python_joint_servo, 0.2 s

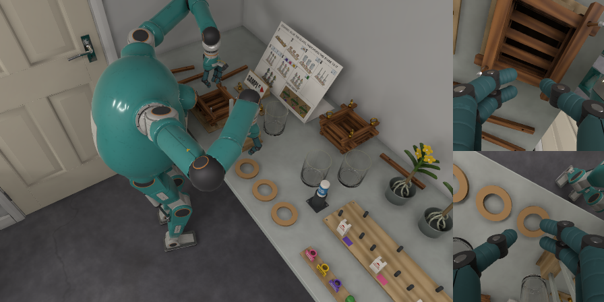R joints 95 102 -68 134 112 -89 -80, 305 -313 206, -1 -1 -100, -70 71 0, 25, tips 0 -22 146, 12 21 147, -12 20 146. L joints 97 64 -69 135 -78 88 -53, 304 132 159, -1 0 -100, -82 -57 0, 25, tips 0 22 145, 12 -21 146, -12 -21 146. Torso joints 474. Base. Camera -2 -1051 1178, 19 60 -78, 96 -29 1
right.servo_j([1.659, 1.783, -1.189, 2.338, 1.950, -1.561, -1.402])
right.gripper.move(0.025)
right.move_thumb(0.000, -0.022, 0.146)
right.move_index(0.012, 0.021, 0.147)
right.move_middle(-0.012, 0.020, 0.146)
left.servo_j([1.700, 1.115, -1.199, 2.355, -1.354, 1.537, -0.920])
left.gripper.move(0.025)
left.move_thumb(0.000, 0.022, 0.145)
left.move_index(0.012, -0.021, 0.146)
left.move_middle(-0.012, -0.021, 0.146)
torso.move(0.474)
base.move(0.000, 0.000, 0.000)

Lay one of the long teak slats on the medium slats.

right.servo_j([1.659, 1.782, -1.189, 2.338, 1.950, -1.562, -1.401])
right.move_thumb(0.000, -0.021, 0.146)
right.move_middle(-0.012, 0.021, 0.146)
left.servo_j([1.659, 1.255, -1.227, 2.277, -1.370, 1.522, -0.887])
left.move_thumb(0.000, 0.021, 0.145)
left.move_middle(-0.012, -0.020, 0.146)
